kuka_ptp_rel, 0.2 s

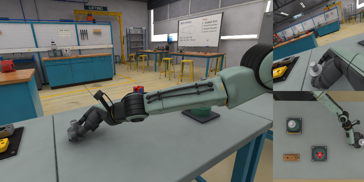R joints -70 38 38 -52 -23 126, 404 768 38, -3 82 -58, 100 4 0, 33, tips 19 19 149, 19 91 150, 8 52 90, -13 48 80. Torso joints 700. Camera -107 624 336, 94 -15 -31, -17 -99 -4

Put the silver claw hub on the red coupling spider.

PTP_REL {A1 0.01, A2 -0.08, A3 0.17, A4 0.17, A5 -0.04, A6 -0.18}
GRIP(14.6)
SET_thumb({thumb_x 2.1, thumb_y 25.5, thumb_z -6.1})
SET_index({index_x 3.1, index_y -24.1, index_z -6.6})
SET_middle({middle_x 0.0, middle_y -1.0, middle_z -3.1})
SET_ring({ring_x 0.0, ring_y 0.0, ring_z -2.9})
